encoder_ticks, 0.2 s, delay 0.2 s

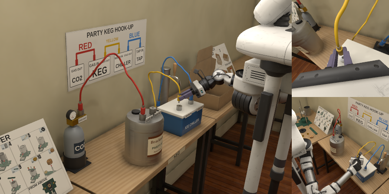R joints 106 82 -92 120 -57 45 130, 664 -158 200, 59 63 -50, 73 -68 0, 17. Torso joints 675. Base. Camera -234 1215 828, 59 -72 -36, -76 -65 4
3258,2977,1000,3416,1404,2561,3529,17,675,0,0,2048

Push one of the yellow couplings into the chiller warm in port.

3262,2972,997,3414,1404,2564,3520,0,675,0,0,2048
